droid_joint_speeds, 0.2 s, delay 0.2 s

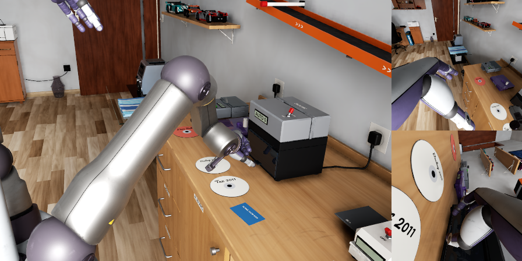R joints -15 45 100 14 -24 -85, 688 -111 41, 68 -27 -68, 50 85 16, 21, tips 17 21 137, 25 81 138, 5 36 98, -11 31 88. L joints -80 3 96 -54 112 143, 292 95 473, 52 -23 -82, -40 -92 0, 106, tips 17 12 136, 28 -115 137, 5 -116 138, -18 -116 134. Camera -150 -702 559, 65 65 -39, 71 -70 1

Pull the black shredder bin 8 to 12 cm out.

[0.06, 0.08, -0.15, -0.09, 0.08, 0.05, 0.79, 0.000, 0.000, 0.000, 0.000, 0.000, 0.000, 0.000, 0.000, 0.000, 0.000, 0.000, 0.000, 0.00, 0.00, 0.00, 0.00, 0.00, 0.00, 0.00, 0.000, 0.000, 0.000, 0.000, 0.000, 0.000, 0.000, 0.000, 0.000, 0.000, 0.000, 0.000]
